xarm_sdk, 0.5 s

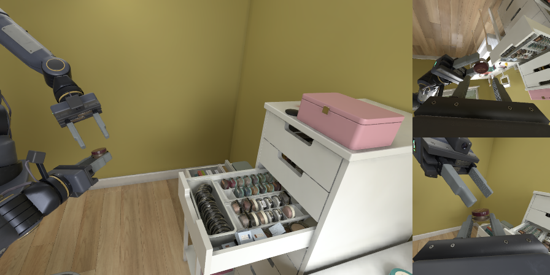R 415 -47 1050, 61 79 3, 76 -59 28, 37. L 405 -35 1104, 40 -68 -62, 91 33 23, 52. Camera 507 -631 1393, 30 84 -45, 95 -31 7
right.set_servo_cartesian([415.3, -47.4, 1050.2, 83.7, -73.4, 148.7])
right.set_gripper_position(289)
left.set_servo_cartesian([405.4, -35.5, 1104.0, 159.9, 48.8, 94.7])
left.set_gripper_position(401)

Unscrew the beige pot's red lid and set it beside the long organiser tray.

right.set_servo_cartesian([416.4, -49.7, 1039.9, 95.6, -63.6, 137.6])
right.set_gripper_position(216)
left.set_servo_cartesian([400.6, -28.2, 1090.4, 165.4, 29.7, 92.9])
